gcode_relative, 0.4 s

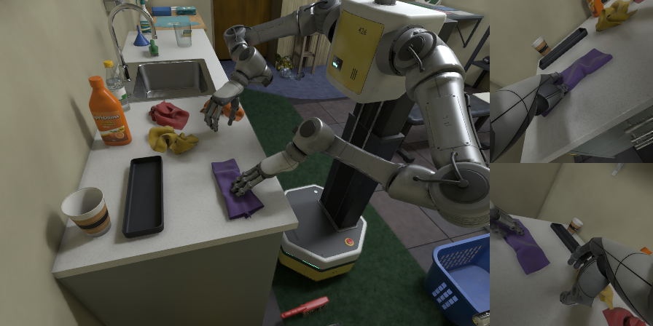R 578 16 1023, 18 11 -98, 86 47 21, 60, tips 12 13 134, 25 89 136, 6 89 135, -12 89 131. L 490 247 916, 4 0 -100, -100 2 -4, 40, tips 30 -104 101, 28 -155 104, 5 -165 110, -19 -157 105. Base. Camera 727 755 1505, -23 -72 -66, -96 28 3

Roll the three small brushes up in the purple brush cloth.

T1 G91 G1 X0.0 Y0.0 Z0.0 A0.0 B0.0 C0.0 S59.5
T2 G91 G1 X-5.9 Y0.3 Z1.9 A0.3 B0.2 C0.0 S37.8
